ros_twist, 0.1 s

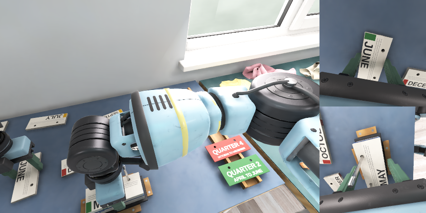R 358 106 815, 0 0 -100, -95 -32 0, 70. L 425 404 775, 0 0 -100, 39 -92 0, 56. Base. Head 0 44. Camera 219 0 1241, 72 0 -69, 0 -100 0

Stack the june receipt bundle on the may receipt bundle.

right_twist: {linear: {x: -0.001, y: 0.001, z: 0.038}, angular: {x: 0.00, y: 0.00, z: 0.00}}
right_gripper: {position: 0.070}
left_twist: {linear: {x: -0.004, y: -0.029, z: 0.039}, angular: {x: 0.00, y: -0.01, z: 0.17}}
left_gripper: {position: 0.049}
cmd_vel: {linear: {x: 0.000, y: 0.000}, angular: {z: 0.00}}
head: {pan: 0.00, tilt: 0.00}
